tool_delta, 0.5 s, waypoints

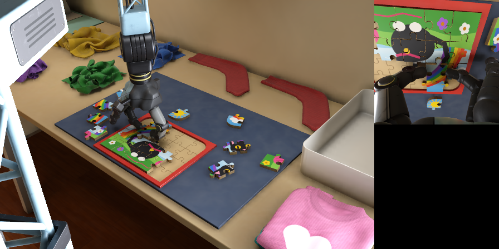R -152 732 1040, -1 100 1, -74 -2 67, 41, tips 0 -33 158, 30 115 164, 0 30 161, -30 115 165. Camera 1520, -2 56 83, 100 4 0

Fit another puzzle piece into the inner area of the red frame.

R501500505500500499504t500497500i500502499m500503500r500502498
